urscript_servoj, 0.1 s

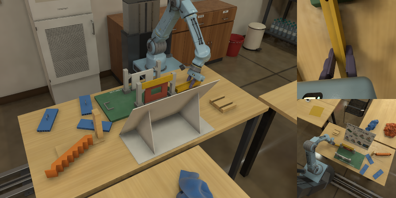R joints -2 25 3 117 -54 53 -74, 500 -57 37, 3 -44 -90, -100 -7 0, 22. Torso joints 379. Base. Camera 1393 -872 809, -68 42 -60, 51 86 2
servoj([-0.0274, 0.4381, 0.0442, 2.0450, -0.9389, 0.9204, -1.2885])
rq_move(179)
set_torso([0.379])
set_base([0.000, 0.000, 0.0000])

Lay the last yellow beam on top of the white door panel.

servoj([-0.0183, 0.3905, 0.0554, 2.0159, -0.9188, 0.9941, -1.3724])
rq_move(214)
